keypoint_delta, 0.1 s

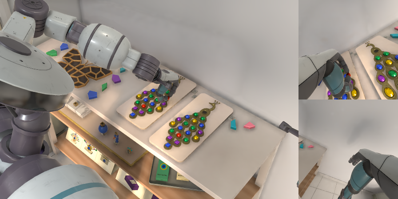R 451 820 581, 0 100 0, 77 0 63, 119, tips 21 -14 152, 30 130 154, 6 130 155. L 65 1037 1094, -1 100 0, -61 -1 -79, 3, tips 24 -40 134, 28 -71 135, 9 -55 79. Base. Camera 1083, -1 69 72, 100 1 0

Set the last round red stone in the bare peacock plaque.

R500499500500501501500500501 L552499483505500504500500496t501493497i501506497m500501500 B500500500
